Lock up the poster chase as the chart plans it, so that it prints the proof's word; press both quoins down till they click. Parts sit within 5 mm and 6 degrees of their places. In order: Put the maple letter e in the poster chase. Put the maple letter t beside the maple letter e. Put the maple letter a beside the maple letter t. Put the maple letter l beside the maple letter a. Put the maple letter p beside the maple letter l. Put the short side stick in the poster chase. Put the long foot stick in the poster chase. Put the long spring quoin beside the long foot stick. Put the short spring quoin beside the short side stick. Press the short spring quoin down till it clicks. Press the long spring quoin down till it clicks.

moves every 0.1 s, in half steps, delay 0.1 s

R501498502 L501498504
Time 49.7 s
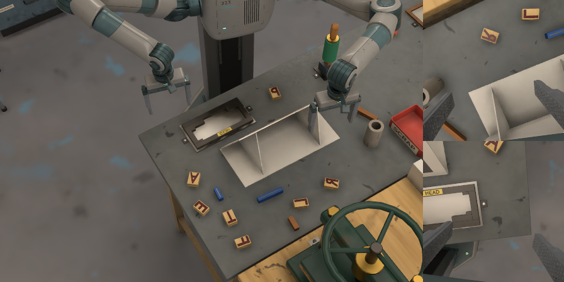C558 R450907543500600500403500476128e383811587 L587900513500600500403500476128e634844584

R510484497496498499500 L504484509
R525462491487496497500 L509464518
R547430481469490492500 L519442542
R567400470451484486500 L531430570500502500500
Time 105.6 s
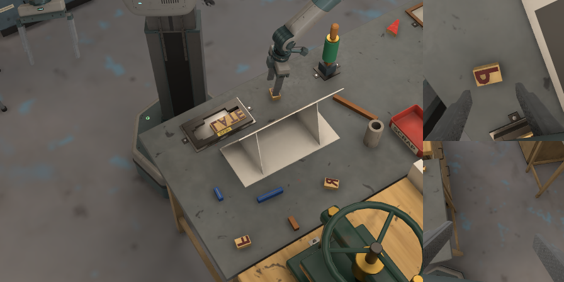C558 R372826531508585447401500485128e303754621 L547945591488599497522500402070e611825631

L508514506
hold
hold
hold
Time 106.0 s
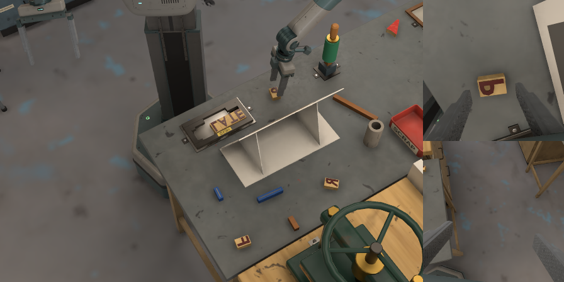C558 R372826530508585448401500485128e303754621 L550948593488599496527499404070e611825631

hold
hold
L495508503502500501496
L493520504
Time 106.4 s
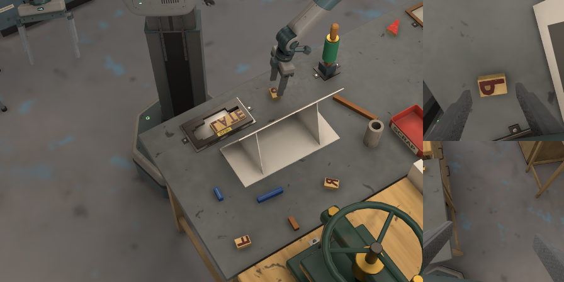C558 R372826531508585447401500485128e303754621 L550948593488599496526499404070e611825631

L493532504
L497538503
L499536504
L499528504
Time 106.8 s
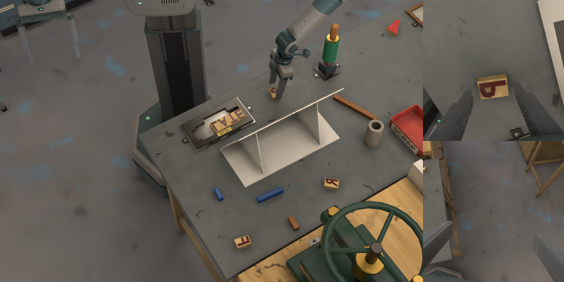C558 R372826530508585447401500485128e303754621 L549953593488599497526501404066e611829628

hold
L498506501
L498500501
hold
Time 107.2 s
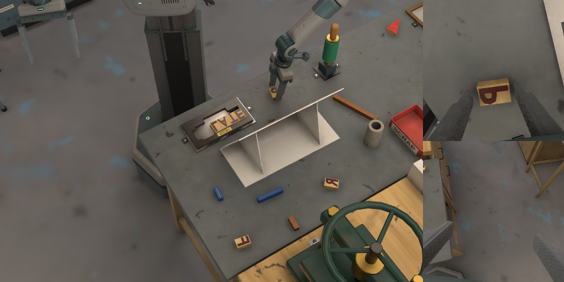C558 R372826530508585447401500485128e303754621 L549957593488599497526501404066e610831626

hold
L501498502500500500460
L501498502500500500460
L501498502500500500460
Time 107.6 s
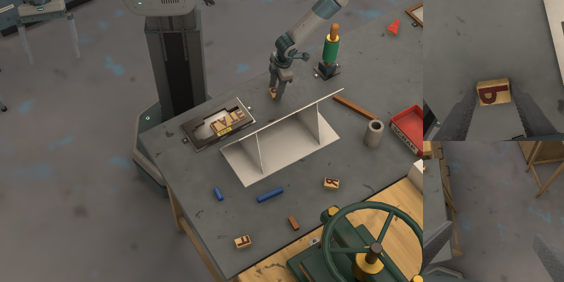C558 R372826530508585447401500485128e303754621 L549957593488599497526501404049e610831626

L499498502500500500490
L498496501499500498490
L498486501498500499490
L498472501
L499448502
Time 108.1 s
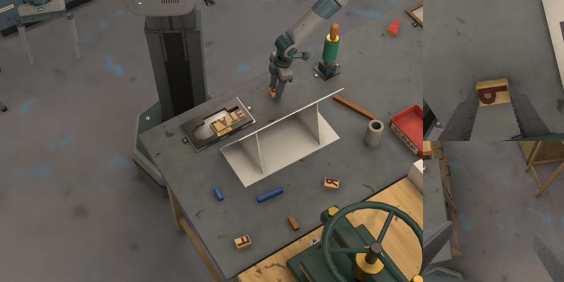C558 R372826530508585447401500485128e303754621 L549956593488599497526500404049e610831626

L494432502500502500500
L474430488500514500500
L449440472500532500500
L434460462500556500500
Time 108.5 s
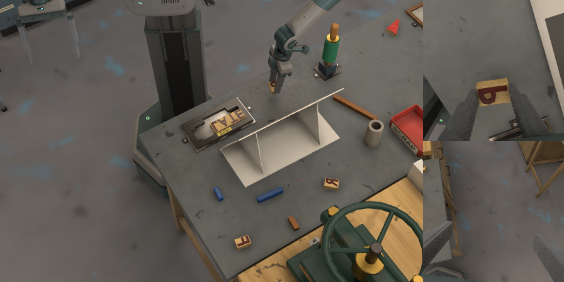C558 R372825531508585447401500485128e303754621 L547945592488599497522499402049e611825631

L429476457500576500500
L429488459500586500500e485560413
L430492461500590500500e481558404
L432492462500592500500e472554394
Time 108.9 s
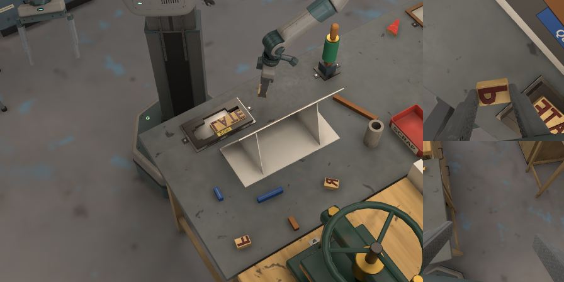C558 R372826530508585448401500485128e303754621 L535941584488599502478500402049e610833620

L433494464500592500500
L434496462499592498500
L434498462499592498500
L435498459499592498500
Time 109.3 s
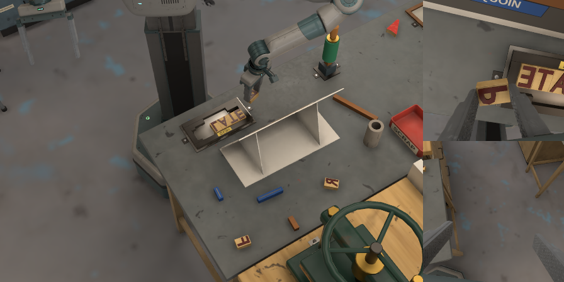C558 R372826531508585447401500485128e303754621 L523940577491599508429500429049e604843602

L434498462500592500500
L435498459500592500500
L434498460500592500500e427520389
L435498459500590500500e424510392
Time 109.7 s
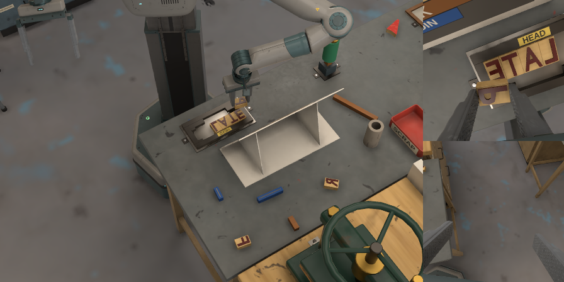C558 R372826530508585447401500485128e303754621 L512940570497599512402500478049e595850583

L435498459500590500500
L435500457500592500500
L435500457500592500500
L435502457498592501500
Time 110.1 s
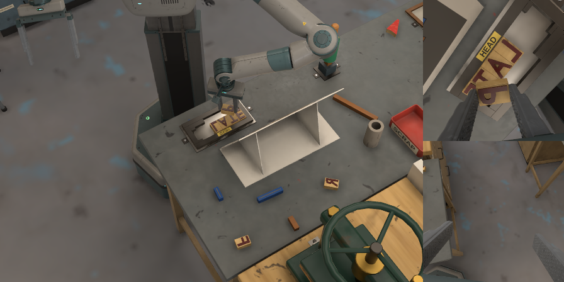C558 R372826530508585447401500485128e303754621 L500940562504599512406500533049e581851564

L435502457498590501500
L427508451498586501500
L422514448498576501500
L437530459500552500500
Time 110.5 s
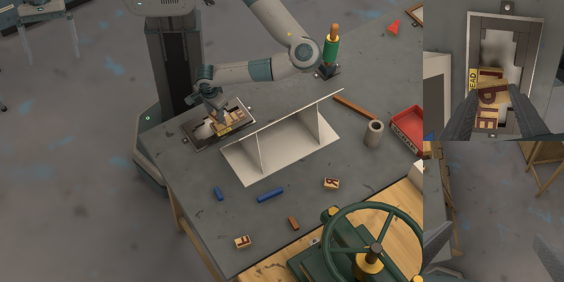C558 R372826530508585447401500485128e303754621 L488941554509599508436500577049e566852550

L461542477498526501500
L485534491498508501500
hold
L502504501
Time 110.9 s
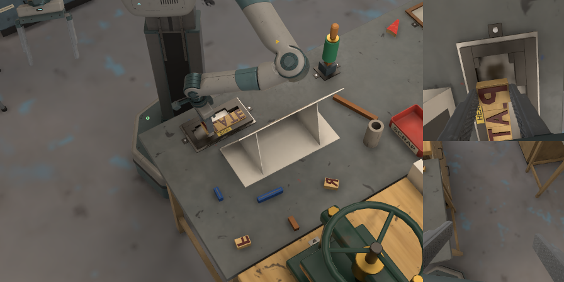C558 R371826530508585447401500485128e303754621 L481948549511599506450501587049e555855544

hold
hold
hold
L501498502
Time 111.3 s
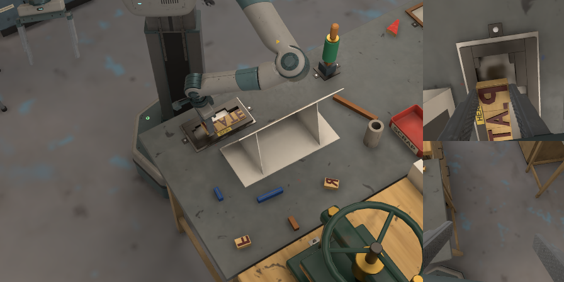C558 R372826531508585447401500485128e303754621 L482948549511599505450501587049e555855545

L501504502500502500500
L501514504502502499500
L501526504
L501530502
